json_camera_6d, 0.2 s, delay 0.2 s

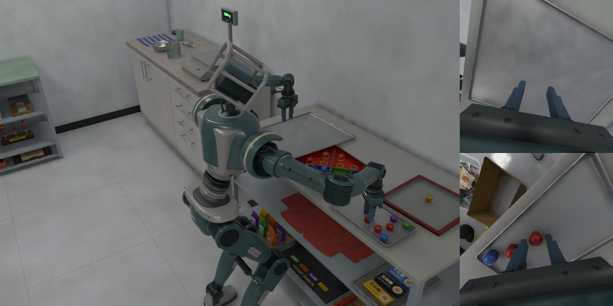R 550 246 1632, 5 86 51, -6 -50 86, 36. L 305 -186 2181, 5 85 52, 75 -38 54, 43. Base. Camera 1118, -5 -85 -52
{"right": {"position": [0.550, 0.246, 1.632], "rotation": [-0.997, 0.076, -0.023, -0.058, -0.504, 0.862], "gripper": 0.036}, "left": {"position": [0.305, -0.186, 2.181], "rotation": [-0.659, -0.360, 0.661, 0.750, -0.378, 0.543], "gripper": 0.043}, "base": [0.000, 0.000, 0.000]}

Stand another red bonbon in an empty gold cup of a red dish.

{"right": {"position": [0.550, 0.253, 1.637], "rotation": [-0.997, 0.076, -0.022, -0.058, -0.504, 0.861], "gripper": 0.036}, "left": {"position": [0.305, -0.186, 2.181], "rotation": [-0.659, -0.360, 0.661, 0.750, -0.378, 0.543], "gripper": 0.043}, "base": [0.000, 0.000, 0.000]}
